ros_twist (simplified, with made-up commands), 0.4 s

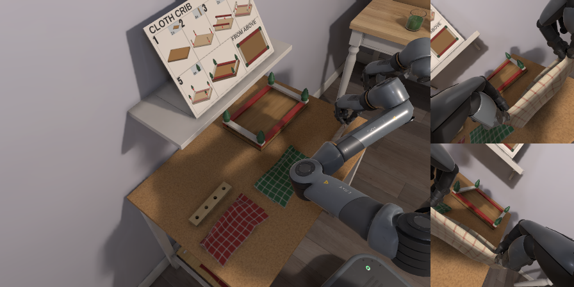R 522 -314 205, -1 0 -100, 98 20 -1, 0, tips 16 36 124, 24 50 125, 6 49 124, -14 43 57. L 485 -129 204, -1 1 -100, -99 -10 0, 0, tips 16 -35 124, 24 -51 125, 6 -49 126, -14 -43 56. Base. Camera 106 648 1058, 54 -33 -77, -61 -79 -9

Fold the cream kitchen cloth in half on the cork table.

right_twist: {linear: {x: -0.013, y: -0.002, z: 0.069}, angular: {x: 0.00, y: 0.00, z: 0.00}}
right_gripper: {position: 0.000}
right_thumb: {thumb_x: 0.000, thumb_y: 0.000, thumb_z: 0.000}
right_index: {index_x: 0.000, index_y: 0.000, index_z: 0.000}
right_middle: {middle_x: 0.000, middle_y: 0.000, middle_z: 0.000}
right_ring: {ring_x: 0.000, ring_y: 0.000, ring_z: 0.000}
left_twist: {linear: {x: -0.014, y: -0.002, z: 0.069}, angular: {x: 0.00, y: 0.00, z: 0.00}}
left_gripper: {position: 0.000}
left_thumb: {thumb_x: 0.000, thumb_y: 0.000, thumb_z: 0.000}
left_index: {index_x: 0.000, index_y: 0.000, index_z: 0.000}
left_middle: {middle_x: 0.000, middle_y: 0.000, middle_z: 0.000}
left_ring: {ring_x: 0.000, ring_y: 0.000, ring_z: 0.000}
cmd_vel: {linear: {x: 0.000, y: 0.000}, angular: {z: 0.000}}
